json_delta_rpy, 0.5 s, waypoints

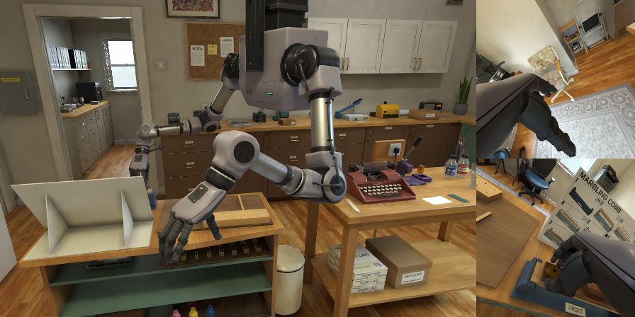R 425 -440 969, -1 -1 -100, 50 87 -1, 32, tips 15 23 124, 23 70 126, 5 70 125, -11 40 66, -27 38 59. L 488 350 1125, 0 0 -100, -100 0 0, 96, tips 15 12 123, 26 -105 124, 5 -106 125, -16 -106 122, -40 -102 103. Base. Camera 666 854 1478, -48 -83 -30, -86 50 -1

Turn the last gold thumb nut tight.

{"right": {"position": {"x": 0.6, "y": 0.6, "z": -0.6}, "rotation": {"roll": 0.8, "pitch": -0.3, "yaw": 47.7}, "grip": 0.21, "thumb": {"thumb_x": 0.0, "thumb_y": 5.0, "thumb_z": 0.0}, "index": {"index_x": -1.3, "index_y": -8.7, "index_z": 0.0}, "middle": {"middle_x": 0.0, "middle_y": -6.9, "middle_z": 0.0}, "ring": {"ring_x": -0.1, "ring_y": 0.0, "ring_z": 0.1}, "little": {"little_x": 0.4, "little_y": 0.2, "little_z": -0.8}}, "left": {"position": {"x": 0.0, "y": 0.2, "z": 0.1}, "rotation": {"roll": -0.1, "pitch": 0.0, "yaw": 0.0}, "thumb": {"thumb_x": 0.0, "thumb_y": -0.1, "thumb_z": 0.0}}}
